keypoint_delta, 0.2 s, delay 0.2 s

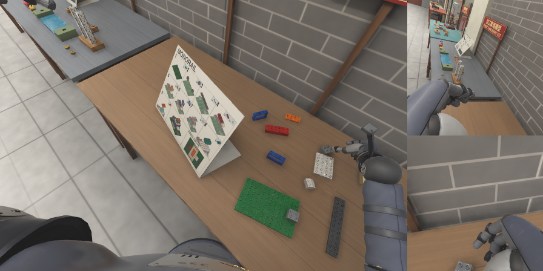R 485 576 354, -20 78 60, 95 0 31, 30, tips 15 16 124, 15 78 125, 6 44 74, -10 40 66, -21 39 60. L -278 121 370, 54 56 63, 72 8 -69, 96, tips 15 12 123, 21 -106 124, 4 -106 125, -13 -107 122, -28 -104 102. Base. Head 13 55. Camera 681, 0 82 57, 100 0 0

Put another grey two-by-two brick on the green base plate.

R507540496494497502503497505t500500500i500500500m500500500r500500500l501500500 L500500500
